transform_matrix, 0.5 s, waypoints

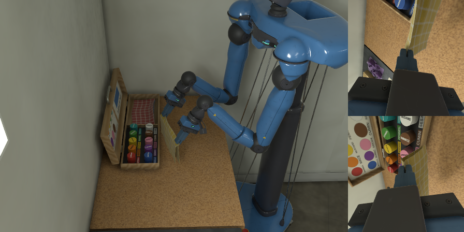R 480 -161 1010, 55 0 -84, -84 0 -55, 2. L 479 58 1010, 54 0 -84, -84 0 -54, 2. Base. Camera 905 1316 2154, -24 -76 -60, -95 30 1
right matrix: -0.003 -0.837 0.547 0.480 -1.000 0.001 -0.004 -0.161 0.002 -0.547 -0.837 1.010; gripper: 0.002
left matrix: 0.004 -0.840 0.542 0.479 -1.000 -0.002 0.004 0.058 -0.002 -0.542 -0.840 1.010; gripper: 0.002
base: 0.000 0.000 0.000

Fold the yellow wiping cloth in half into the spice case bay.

right matrix: -0.002 -0.836 0.548 0.480 -1.000 0.000 -0.004 -0.161 0.003 -0.548 -0.836 1.010; gripper: 0.000
left matrix: 0.005 -0.840 0.543 0.479 -1.000 -0.003 0.004 0.058 -0.002 -0.543 -0.840 1.010; gripper: 0.000
base: 0.000 0.000 -0.121
